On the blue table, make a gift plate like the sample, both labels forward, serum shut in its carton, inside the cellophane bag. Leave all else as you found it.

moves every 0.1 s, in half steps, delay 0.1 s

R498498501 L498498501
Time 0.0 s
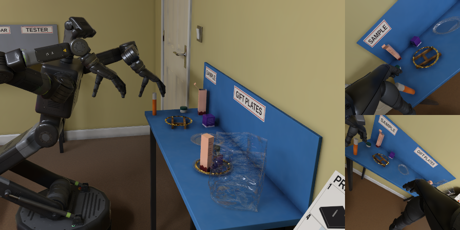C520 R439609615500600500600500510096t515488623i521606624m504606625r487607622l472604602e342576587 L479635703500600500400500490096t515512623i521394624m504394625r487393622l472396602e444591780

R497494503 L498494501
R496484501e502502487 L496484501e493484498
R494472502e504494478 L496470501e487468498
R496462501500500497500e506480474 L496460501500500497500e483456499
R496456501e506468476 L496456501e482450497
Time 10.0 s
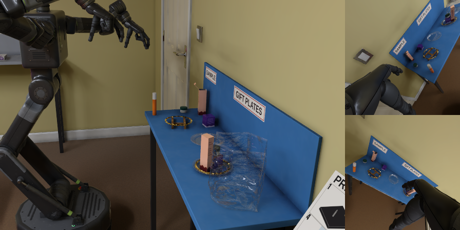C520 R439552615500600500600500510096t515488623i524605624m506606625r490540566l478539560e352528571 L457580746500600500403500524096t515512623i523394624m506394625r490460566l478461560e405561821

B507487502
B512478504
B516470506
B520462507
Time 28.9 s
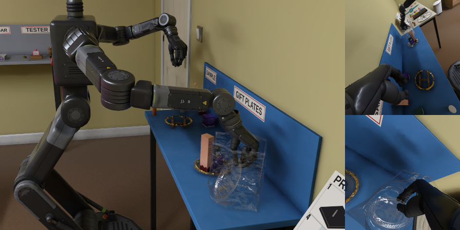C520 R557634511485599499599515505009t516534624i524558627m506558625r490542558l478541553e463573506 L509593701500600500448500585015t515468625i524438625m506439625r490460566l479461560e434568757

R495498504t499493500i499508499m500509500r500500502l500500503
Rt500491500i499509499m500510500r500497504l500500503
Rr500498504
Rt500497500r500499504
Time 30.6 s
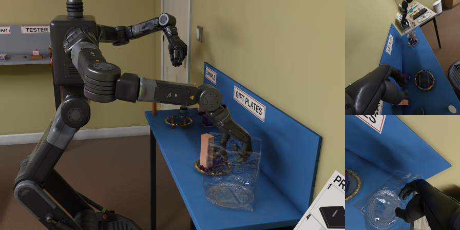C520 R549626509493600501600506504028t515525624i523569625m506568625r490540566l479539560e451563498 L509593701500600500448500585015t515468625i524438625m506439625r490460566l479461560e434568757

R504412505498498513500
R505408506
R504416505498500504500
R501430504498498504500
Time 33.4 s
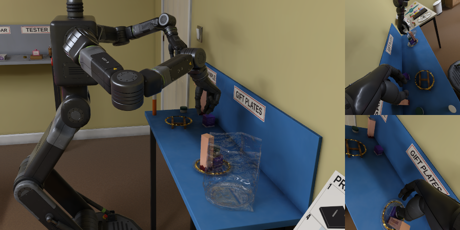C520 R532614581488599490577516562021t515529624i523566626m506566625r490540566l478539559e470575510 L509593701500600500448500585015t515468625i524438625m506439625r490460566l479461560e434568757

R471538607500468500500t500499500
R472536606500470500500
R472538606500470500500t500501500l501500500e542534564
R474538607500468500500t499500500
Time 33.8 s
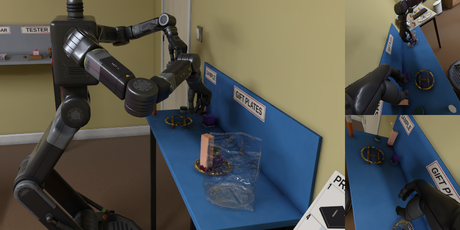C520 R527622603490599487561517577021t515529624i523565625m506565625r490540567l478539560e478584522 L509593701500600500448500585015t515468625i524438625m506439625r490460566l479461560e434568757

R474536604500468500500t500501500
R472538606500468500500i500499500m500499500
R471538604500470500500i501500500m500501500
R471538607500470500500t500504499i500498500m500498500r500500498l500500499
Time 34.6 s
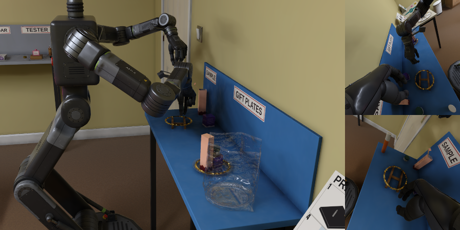C520 R516639648496598483521518596017t515532624i524564625m506564625r490540566l479539559e491596556 L509593701500600500448500585015t515468625i524438625m506439625r490460566l479461560e434568757

R480526575502478499500t500505499i499497500m500498500r500500497l500500498
R488514542502486499500m500498499
Rt500497501i500501501m500501501r500500501l500500501
Ri501502501m500501501r500500502
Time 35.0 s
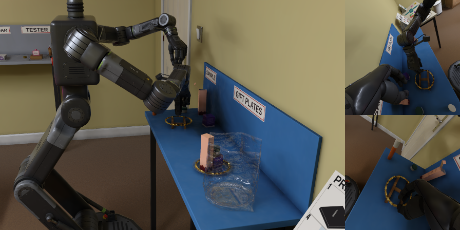C520 R512644661499598482508518598010t515536623i523561625m506562624r490540563l479539557e492598571 L509593701500600500448500585015t515468625i524438625m506439625r490460566l479461560e434568757

Ri501502500
Rr500501501
hold
hold
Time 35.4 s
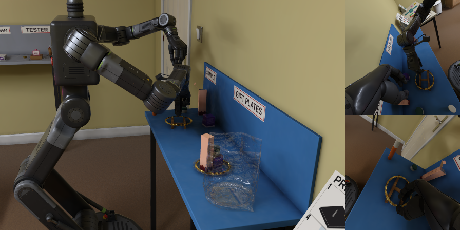C520 R512644661499598482508518598017t515531625i524563625m506563626r490540566l478539560e492598571 L509593701500600500448500585015t515468625i524438625m506439625r490460566l479461560e434568757

R499498496
hold
hold
hold
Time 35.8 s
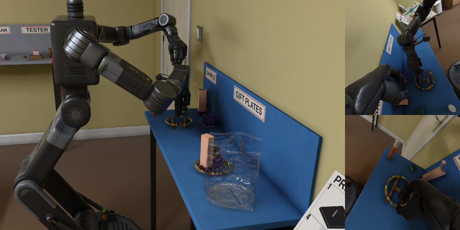C520 R512644661499598482508518598017t515531625i524563625m506563626r490540566l478539560e492598571 L509593701500600500448500585015t515468625i524438625m506439625r490460566l479461560e434568757

R497518497
R496538498
R496546498
R499542498
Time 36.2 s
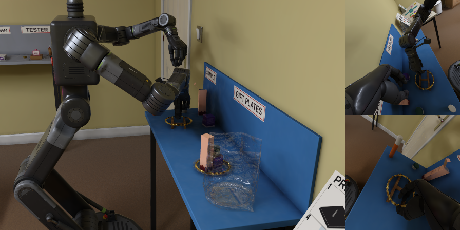C520 R512650661499598482508518598017t515531625i524563625m506563626r490540566l479539560e490601571 L509593701500600500448500585015t515468625i524438625m506439625r490460566l479461560e434568757

R499538498
R497536497e494508502
R499522498
hold
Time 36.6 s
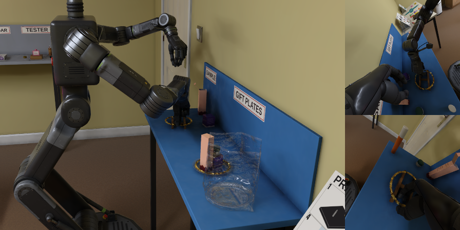C520 R512658661499598482508518598017t515531625i524563625m506563626r490540566l479539560e489603572 L509593701500600500448500585015t515468625i524438625m506439625r490460566l479461560e434568757

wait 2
Rt500506500i500496500m500495500
hold
Rt500506500i500496500m500494500
Rt500506500i500495500m500494500
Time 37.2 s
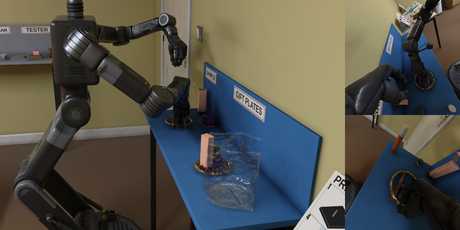C520 R512658661499598482508518598011t515535625i524560625m506560626r490540566l479539560e489603572 L509593701500600500448500585015t515468625i524438625m506439625r490460566l479461560e434568757

Rt500505500m500494500
Rt500502499i500495500m500494499
Rt500504498i499499499m500498498r500500499l500500499
Rr500500498l500500498
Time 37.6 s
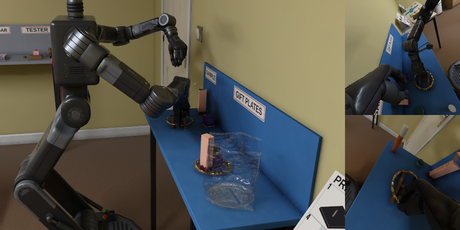C520 R512658661499598482508518598004t515536625i524556626m507554626r490541566l478539560e489603572 L509593701500600500448500585015t515468625i524438625m506439625r490460566l479461560e434568757

Rm500500499r500500497
Rl501500498
hold
hold
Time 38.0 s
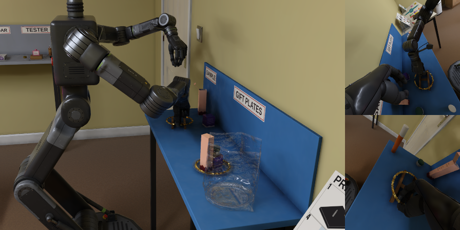C520 R512658661499598482508518598004t515538624i523558625m507556625r490540563l478539558e489603572 L509593701500600500448500585015t515468625i524438625m506439625r490460566l479461560e434568757

R499476496
R501454489500502500500
R507444465497508500500
R510448436493514501500
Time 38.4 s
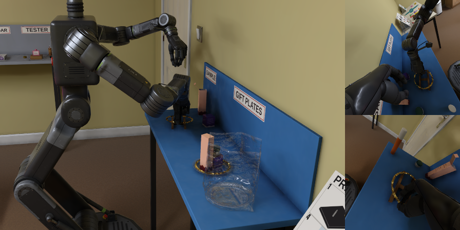C520 R512653660499598482508518598004t515538624i523558625m507556626r490540563l479539557e490601571 L509593701500600500448500585015t515468625i524438625m506439625r490460566l479461560e434568757

R513452414491516502500
R517454403491518502500
R517456398491520502500
R518454395490520504500
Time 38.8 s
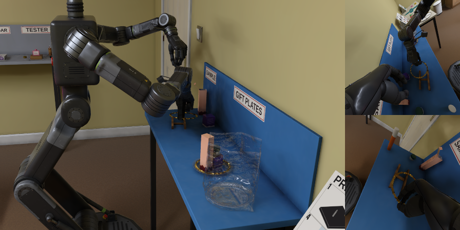C520 R515644644496597478519523596004t515538624i523558625m507556626r490540563l479539557e491597558 L509593701500600500448500585015t515468625i524438625m506439625r490460566l479461560e434568757

R517454398490520504500
R520454398490520504500
R520456398490520504500e488460434
R519454396490520504500
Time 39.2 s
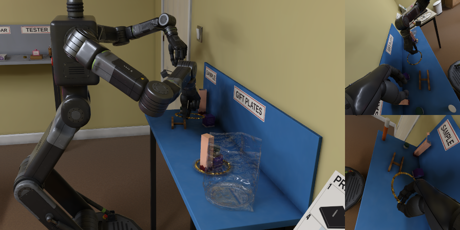C520 R519634623490596472532529590004t515538624i523558625m507556626r490540563l479539557e489591543 L509593701500600500448500585015t515468625i524438625m506439625r490460566l479461560e434568757

R519454396491520505500
R517454398491520505500
R519454396490520506500
R519456399490520506500
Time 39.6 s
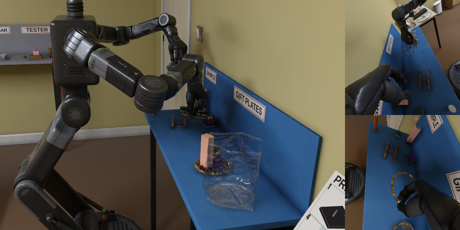C520 R524625601483593468544536582004t515538624i523558625m507556626r490540563l479539557e485582529 L509593701500600500448500585015t515468625i524438625m506439625r490460566l479461560e434568757

R520456398491520505500
R519456399491520505500
R519454396492520507500
R519454396492520507500
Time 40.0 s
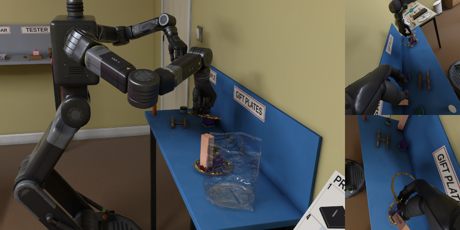C520 R528616580475590465554543573004t515538624i523558625m507556626r490540563l479539557e480575520 L509593701500600500448500585015t515468625i524438625m506439625r490460566l479461560e434568757

R519454396492520507500
R519456399491520508500
R519454399491520508500
R519454399492520507500e490470485
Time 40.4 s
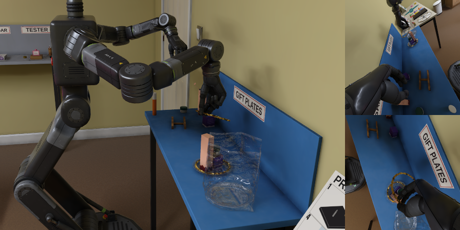C520 R532607558465587465561549562004t515538624i523558625m507556626r490540563l479539557e476569514 L509593701500600500448500585015t515468625i524438625m506439625r490460566l479461560e434568757

R517454398492520507500e492472488
R517454398494520508500e498474494
R517456398494520508500
R519454396494520508500
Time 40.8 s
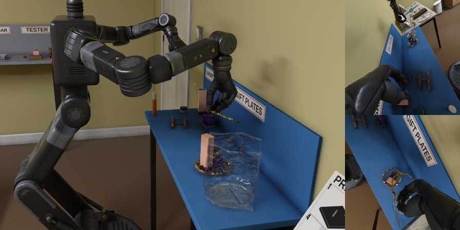C520 R536598537455583467567555550004t515538624i523558625m507556626r490540563l479539557e474564511 L509593701500600500448500585015t515468625i524438625m506439625r490460566l479461560e434568757

R519454399494520508500
R520454404494518508500
R518458411492516507500
R514466427494514505500
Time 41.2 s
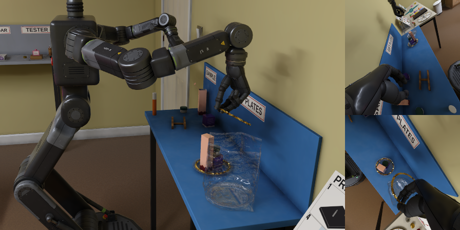C520 R540588515446579472569561538004t515538624i523558625m507556626r490540563l479539557e478558514 L509593701500600500448500585015t515468625i524438625m506439625r490460566l479461560e434568757

R506480458495508504500
R500490487
hold
hold
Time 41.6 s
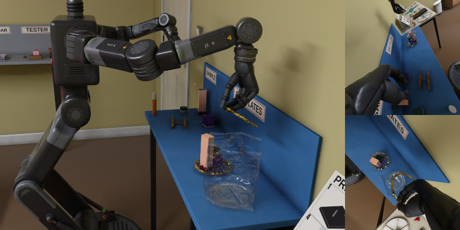C520 R542584505441577474570564532003t515538624i523558625m507556626r490540563l479539557e483554518 L509593701500600500448500585015t515468625i524438625m506439625r490460566l479461560e434568757

R498498501
hold
hold
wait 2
R495496504
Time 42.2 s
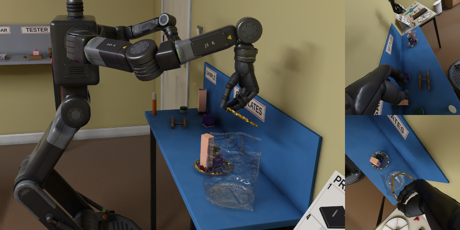C520 R542584505441577473570564532003t515538624i523558625m507556626r490540563l479539557e483554518 L509593701500600500448500585015t515468625i524438625m506439625r490460566l479461560e434568757

hold
hold
R497496503
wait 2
R498524504494498502500
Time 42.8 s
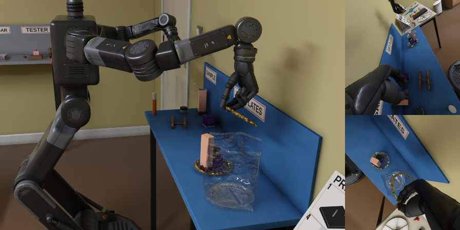C520 R542584506441577473570564532003t515538624i523558625m507556626r490540563l479539557e482554518 L509593701500600500448500585015t515468625i524438625m506439625r490460566l479461560e434568757

R500550506490494506500
R498568507487492509500
R498572507487490506500
R498574504490492504500
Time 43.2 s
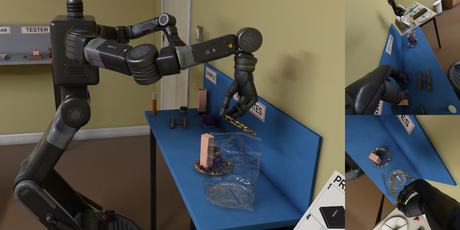C520 R542595506439572465565570530003t515538624i523558625m507556626r490540563l479539557e482560518 L509593701500600500448500585015t515468625i524438625m506439625r490460566l479461560e434568757

R497572503494496502500
R497572503e496520498
R497572503e493522498
R497570500502500496500
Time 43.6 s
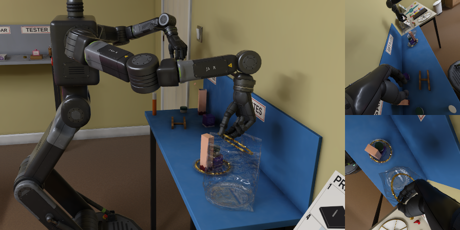C520 R542609507439569461563572529003t515538624i523558625m507556626r490540563l479539557e481564518 L509593701500600500448500585015t515468625i524438625m506439625r490460566l479461560e434568757

R498570501502500493500
R497570500502500493500
R496572501502500493500
R496572501503500492500
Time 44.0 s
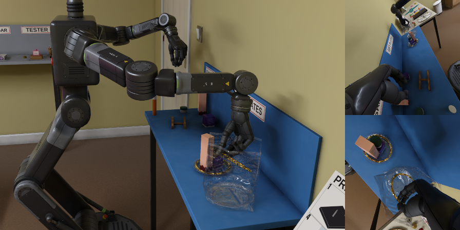C520 R542624507441571461565570529003t515538624i523558625m507556626r490540563l479539557e479569517 L509593701500600500448500585015t515468625i524438625m506439625r490460566l479461560e434568757

R496570501503500492500
R494568500505500493500
R493566501503500495500
R489558499502500496500
